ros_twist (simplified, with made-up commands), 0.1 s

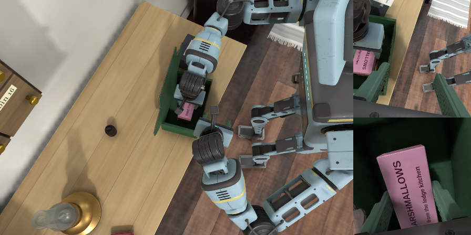R 508 20 78, 1 0 -100, 98 -22 1, 56. L 411 132 243, -21 -63 -75, -95 30 2, 66. Base. Camera 535 393 1104, 2 -29 -96, -100 -6 0

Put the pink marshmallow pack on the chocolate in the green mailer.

right_twist: {linear: {x: 0.009, y: -0.004, z: -0.064}, angular: {x: 0.00, y: 0.00, z: 0.00}}
right_gripper: {position: 0.053}
left_twist: {linear: {x: 0.000, y: 0.000, z: 0.000}, angular: {x: 0.00, y: 0.00, z: 0.00}}
left_gripper: {position: 0.066}
cmd_vel: {linear: {x: 0.000, y: 0.000}, angular: {z: 0.00}}
